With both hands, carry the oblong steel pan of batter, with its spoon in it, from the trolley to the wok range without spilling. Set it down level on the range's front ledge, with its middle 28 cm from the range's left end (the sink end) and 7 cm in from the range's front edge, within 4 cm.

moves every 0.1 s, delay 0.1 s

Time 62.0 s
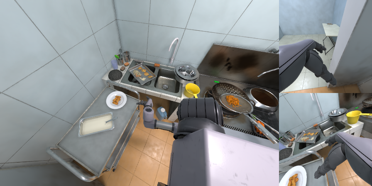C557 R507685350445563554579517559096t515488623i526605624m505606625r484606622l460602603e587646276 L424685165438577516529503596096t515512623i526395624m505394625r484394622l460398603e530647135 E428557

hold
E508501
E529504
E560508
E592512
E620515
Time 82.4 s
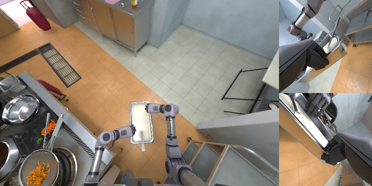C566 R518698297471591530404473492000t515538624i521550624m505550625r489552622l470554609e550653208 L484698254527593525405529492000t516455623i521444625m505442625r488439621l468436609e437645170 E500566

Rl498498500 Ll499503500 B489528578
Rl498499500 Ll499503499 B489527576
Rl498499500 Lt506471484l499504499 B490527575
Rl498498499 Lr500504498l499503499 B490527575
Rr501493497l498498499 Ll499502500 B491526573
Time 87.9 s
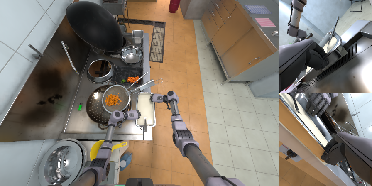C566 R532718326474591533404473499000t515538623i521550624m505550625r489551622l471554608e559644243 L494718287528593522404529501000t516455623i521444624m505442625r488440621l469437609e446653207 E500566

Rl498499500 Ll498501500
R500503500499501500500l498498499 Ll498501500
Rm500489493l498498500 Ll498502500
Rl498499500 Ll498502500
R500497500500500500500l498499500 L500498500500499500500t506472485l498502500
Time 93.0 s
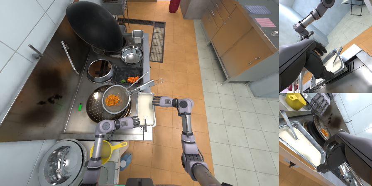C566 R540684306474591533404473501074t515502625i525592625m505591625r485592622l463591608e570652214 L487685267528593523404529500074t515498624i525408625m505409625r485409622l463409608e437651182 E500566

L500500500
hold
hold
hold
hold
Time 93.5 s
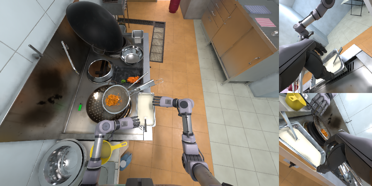C566 R540684306474591533404472500074t515502625i525592625m505591625r485592622l463591608e570652214 L487684267528593523404529500075t515498624i525408625m505409625r485408622l463409608e437651182 E500566

hold
hold
hold
hold
hold
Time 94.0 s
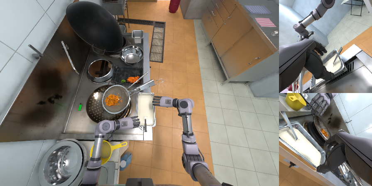C566 R540684306474591533404472500074t515502625i525592625m505591625r485592622l463591608e570652214 L487685267528593523404529500075t515498624i525408625m505409625r485408622l463409608e437651182 E500566

done
